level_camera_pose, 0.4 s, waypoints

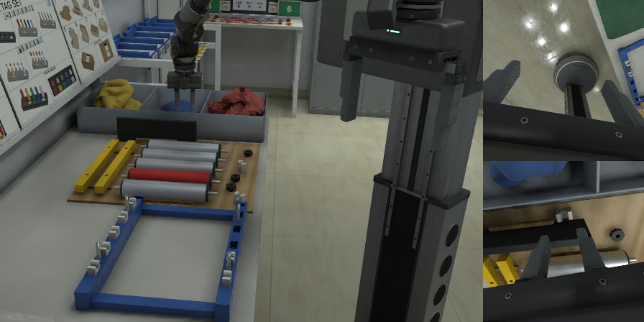R -172 562 1755, 0 100 -1, 100 0 3, 36. L 179 200 591, 0 100 0, -68 0 73, 110. Base. Camera 691, 1 39 92, 100 -3 0
R457640689500600499600500503036 L545550398500600500432500573110 B500500500

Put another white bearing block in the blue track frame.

R457656689500600500600500504036
